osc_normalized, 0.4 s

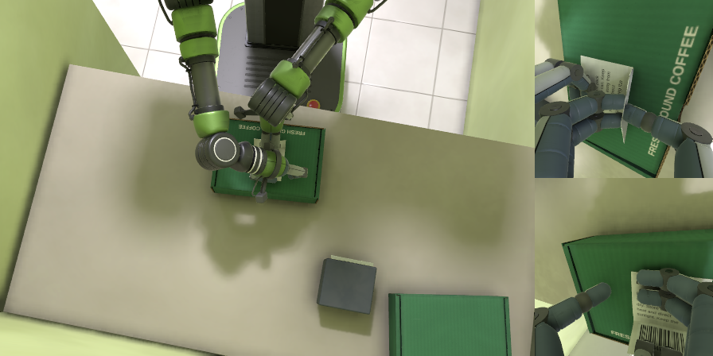R 533 45 91, 1 34 -94, -1 -94 -34, 26, tips 0 -22 129, 12 21 131, -12 21 130. L 462 7 99, 42 0 -91, -91 0 -42, 0, tips 0 6 128, 12 -5 129, -12 -6 130. Base. Camera 777 32 1383, -18 -2 -98, -9 100 0

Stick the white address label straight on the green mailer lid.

[-0.002, 0.000, -0.019, 0.000, 0.000, 0.000, 0.58, 0.000, 0.000, 0.000, 0.000, 0.000, 0.000, 0.000, 0.000, 0.000, 0.000, 0.000, 0.000, 0.000, 0.000, 0.000, 0.99, 0.000, 0.083, 0.040, 0.000, -0.087, 0.057, 0.000, -0.102, 0.063, 0.000, 0.000, 0.000]
